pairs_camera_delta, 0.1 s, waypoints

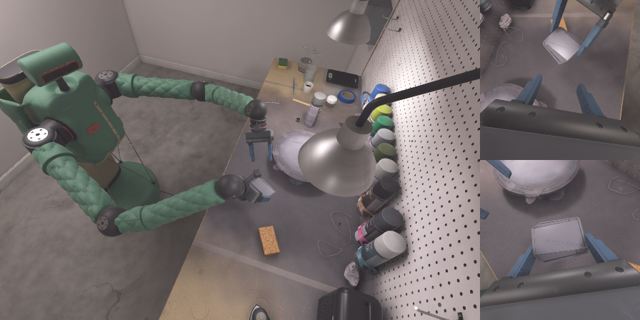R 78 127 987, 54 17 82, 64 54 -54, 93. L 94 -7 1036, 12 98 19, -93 4 38, 68. Camera 985, 5 -60 -80

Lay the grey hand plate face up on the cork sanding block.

R: position x=+12 y=+36 z=-10 rotation rx=+0.5 ry=+15.2 rz=+21.1 grip=-10 | L: position x=+14 y=-5 z=+28 rotation rx=+5.5 ry=+4.8 rz=-10.8 grip=+1
